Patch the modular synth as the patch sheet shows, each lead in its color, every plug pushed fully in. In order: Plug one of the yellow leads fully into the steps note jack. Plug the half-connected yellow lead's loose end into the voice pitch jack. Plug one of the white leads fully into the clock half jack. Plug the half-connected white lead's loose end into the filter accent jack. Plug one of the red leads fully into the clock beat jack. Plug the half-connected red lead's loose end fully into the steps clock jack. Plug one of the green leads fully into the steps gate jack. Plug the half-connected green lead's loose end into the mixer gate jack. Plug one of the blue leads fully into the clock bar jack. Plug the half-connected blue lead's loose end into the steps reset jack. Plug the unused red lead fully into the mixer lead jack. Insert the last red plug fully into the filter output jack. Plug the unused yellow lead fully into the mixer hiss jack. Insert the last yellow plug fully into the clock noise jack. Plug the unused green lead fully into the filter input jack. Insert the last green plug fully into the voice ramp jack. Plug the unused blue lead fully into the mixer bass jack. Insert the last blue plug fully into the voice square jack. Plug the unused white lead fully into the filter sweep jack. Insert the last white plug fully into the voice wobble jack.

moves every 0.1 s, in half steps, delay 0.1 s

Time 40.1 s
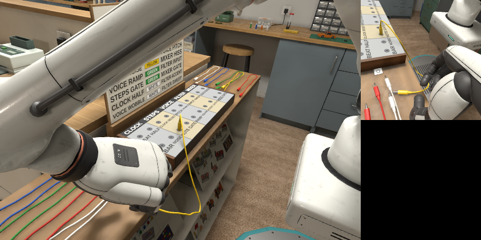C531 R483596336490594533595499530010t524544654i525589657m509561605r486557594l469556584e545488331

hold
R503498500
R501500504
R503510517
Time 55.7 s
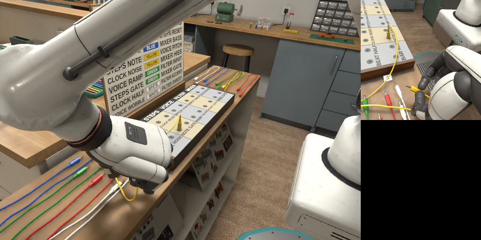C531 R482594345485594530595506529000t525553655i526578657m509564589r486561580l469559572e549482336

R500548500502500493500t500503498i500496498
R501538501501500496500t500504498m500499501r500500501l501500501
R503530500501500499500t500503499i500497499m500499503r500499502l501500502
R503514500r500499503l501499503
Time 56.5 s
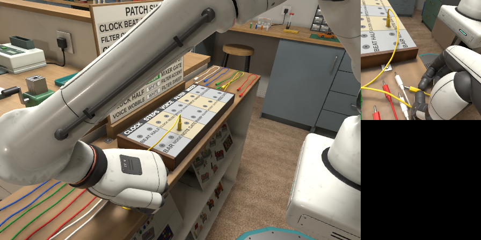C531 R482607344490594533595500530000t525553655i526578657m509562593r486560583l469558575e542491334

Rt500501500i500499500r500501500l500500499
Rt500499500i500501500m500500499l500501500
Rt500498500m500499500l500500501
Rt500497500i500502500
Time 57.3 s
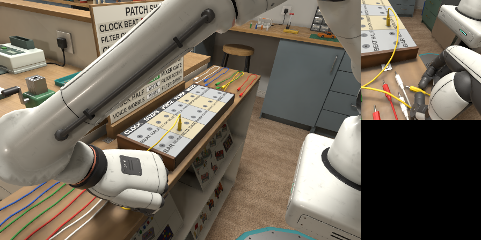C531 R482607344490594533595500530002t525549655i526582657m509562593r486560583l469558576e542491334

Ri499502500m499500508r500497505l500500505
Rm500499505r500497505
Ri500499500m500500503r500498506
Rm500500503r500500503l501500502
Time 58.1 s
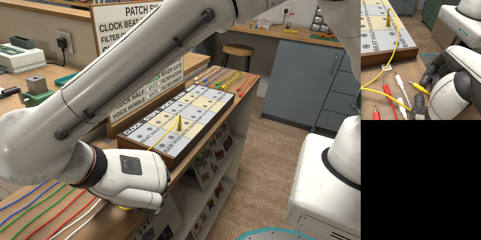C531 R482607344490594533595500530007t524546655i525588657m509561605r486557593l469556583e542491334

Rl501499501
R503498503
hold
hold
hold
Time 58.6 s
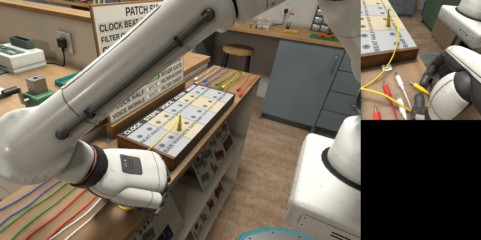C531 R483607345490594533595500530007t524546655i525588657m509561605r486556594l470556584e542491334

hold
R504482499
R506464494
R509458480
R511464468
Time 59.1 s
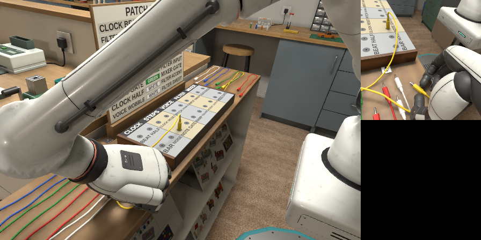C531 R483602344489594533595500530007t524546655i525588657m509561605r486556594l470556584e544488333

R512470463
R512474469
R507484482
hold
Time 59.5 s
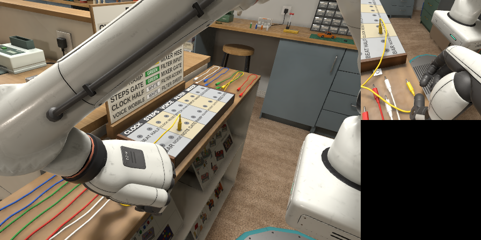C531 R485596337489594533595500530007t524546655i525588657m509561605r486556594l470556584e547486331

hold
hold
R501498501500508500500
R500498500501518501500
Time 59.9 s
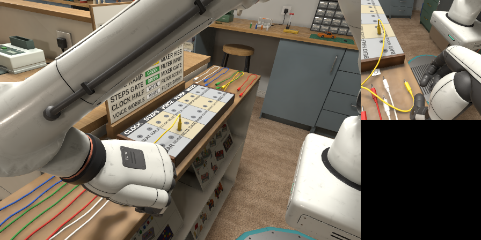C531 R485596336490594533596500529007t524546655i525588657m509561605r486556594l470556584e546487331

R500500500501526501500
R499502501501530501500
R497500500503532503500
R497500500503534503500
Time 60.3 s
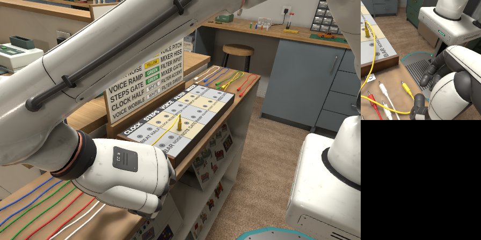C531 R485596336496593536600501509007t524546655i525588657m509561605r486556594l470556584e542491333

R497502500501534501500
R496500501503534500500
R497500503503534497500
R496500501503534497500
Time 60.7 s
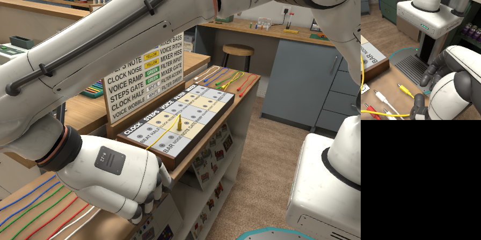C531 R484596336505592538598502482007t524546655i525588657m509561605r486556594l470556584e538496336

R496502501503532497500
R499502501503528497500
R500500503503522497500
R499500501501516499500
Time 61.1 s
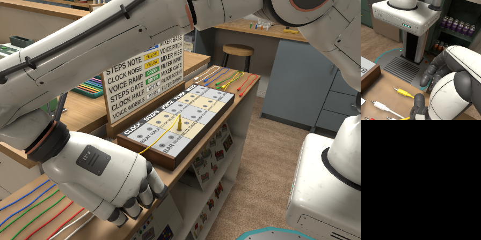C531 R484596336517591538592500460007t524546655i525588657m509561605r486556594l470556584e534500339

hold
R501498501500502500500
R503498500
hold
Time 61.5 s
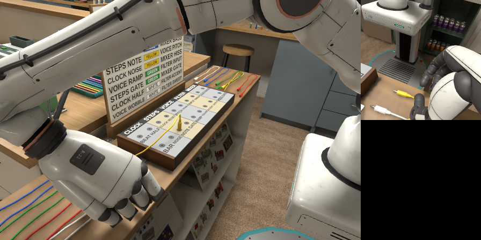C531 R483597336519591538589500455007t524546655i525588657m509561605r486556594l470556584e534501340

R506500503
R511508514
R516516529500500503500
R519520531
R518520527
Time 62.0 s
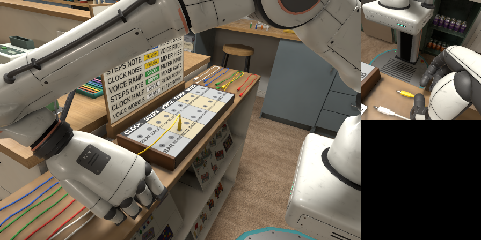C531 R485599339519591538589500455007t524546655i525588657m509561605r486556594l470556584e534500341

R512522519
R507520513
R505520509
R504520504499500499500
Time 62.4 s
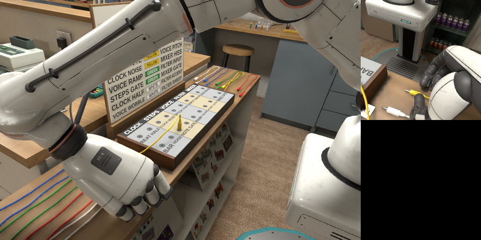C531 R487604344519591538589500455007t524546655i525588657m509561605r486556594l470556584e534499343

hold
R501502501
R503500500
hold
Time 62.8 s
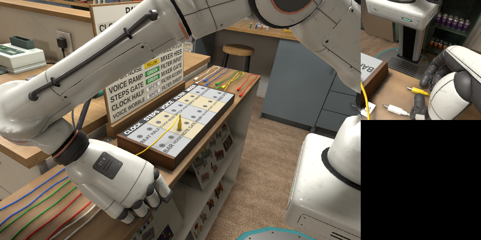C531 R488607344519591537589499455007t524546654i525587657m509561605r486556594l470556584e533501343

Rt500502500i500497500
Rt500504500i500495500
R501500499
Rt500504500i501495500
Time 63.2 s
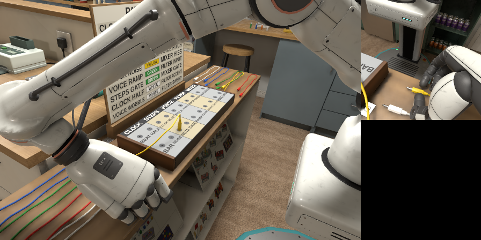C531 R488607344519591537589500455005t525548654i525585656m509561605r486556594l470556584e533501343

Ri501495500
Rt499503500
Rt499503500i500495500
Rt499503500i500495500
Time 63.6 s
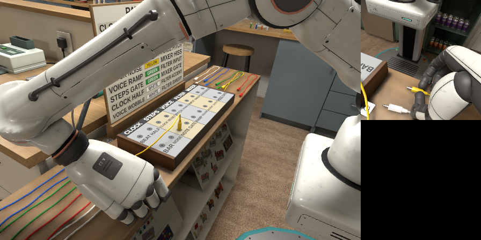C531 R488607344519591537589500455000t525551654i526580657m509561605r486556594l470556584e533501343

Rt500501500i500498499
Rt500504499i501496498m500500496r500501497l500501497
Rt500504498m500500495r500500496l501501496
R503496500r500500496
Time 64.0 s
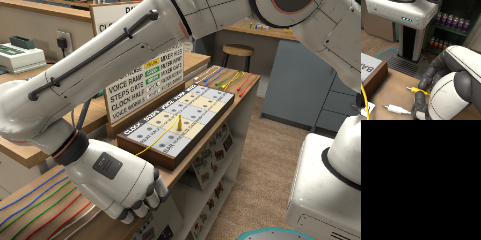C531 R488607344519591537589500455000t525552655i526578657m509561604r486557593l470556584e533501343

R503490500m500500495r500500496l501501497
R503484500t500503499m500500496r500500496l500501497
R501480499t500502499i500498499m500500496r499501496l500500497
R499476496m500501497l500500498
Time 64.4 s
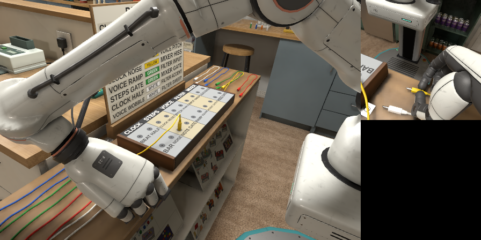C531 R488605344519591537589500455000t524553654i527578657m509561598r486557588l470557579e534500343

R497476494m500501499r499502499
R499480493
R500484492
R500490494
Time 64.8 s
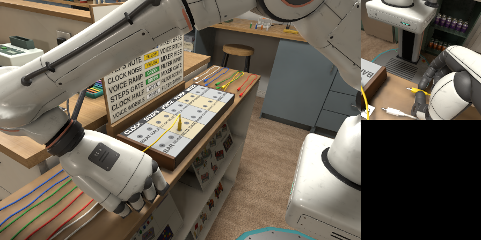C531 R487600342519591537589500455000t524552654i526578657m509562595r486558585l470557577e535498343

hold
hold
hold
R504472501499500504500i500497499m500500501l501500501
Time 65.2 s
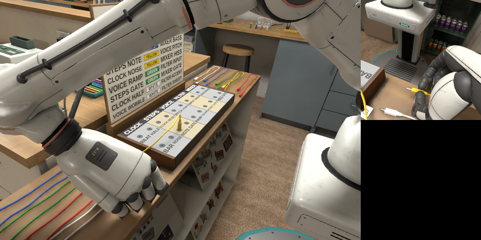C531 R486600342519591537589500455000t524552654i526578657m509562596r486558585l469557577e535499342

R507444502496502507500t501503498i501496498m500500499r500501499l500500499
R508418503493502513500t501504499m500501497r500501497l500501498
R510408507490504515500t501505498i501495497m500500496r500501496l500501497
R511404520484508518500t501506498i501494497m500501496r500501496l501501497
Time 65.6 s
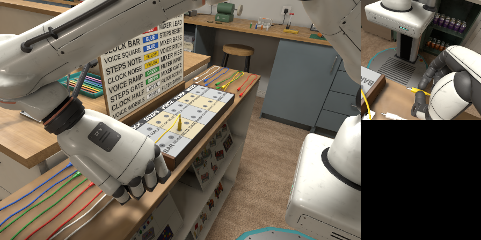C531 R487587342513593533589505454000t525552654i527577656m509563594r486559584l469558576e544486345

R511408537478512518500t501507497i501493497m500501497r500501497
R512424555477516517500
R511442567477520517500t501508496i501492496l500500499
R513458574477522517500t501509496r499501499
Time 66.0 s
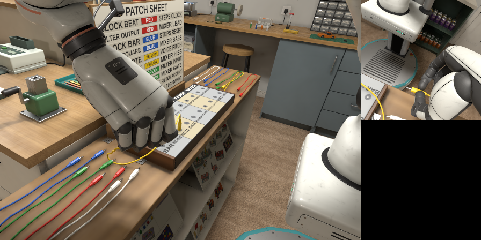C531 R488569350501598518583509444000t525552655i527577657m509564590r486560581l469559573e558472355

R514466575479522515500m500500499
R514472578480522517500t501510496i502491496
R511478578481522518500r500501499l500501500
R513484579483522519500i502491495
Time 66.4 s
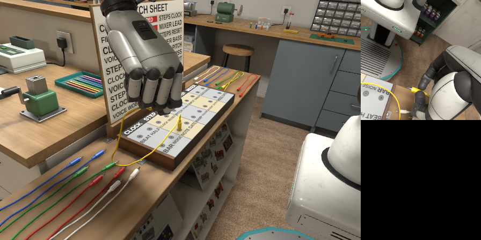C531 R490562366489599502571509430000t525553655i526577657m509564589r485561580l469559573e568467364

R514490581483522519500
R515494580484524521500
R514498581487524521500
R514500581490522524500
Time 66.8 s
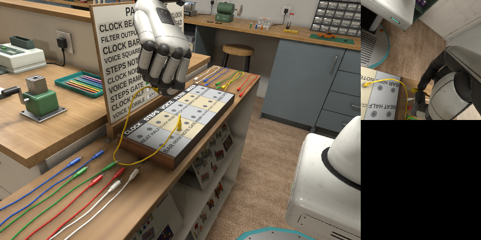C531 R491561380476597492557508418000t525553655i527577657m509564589r486561580l468560573e574465370

R514500581491522525500
R515500582492524524500
R515500582494524525500
R515502582497524525500
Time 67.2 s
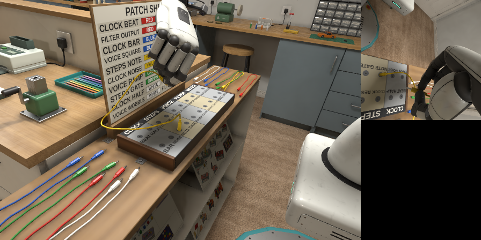C531 R493561399457590490540509409000t525553655i527577657m509564589r486561580l468560573e581463375

R515506580500522525500
R511516567500518520500
R508528551500514511500
R504538533497510503500
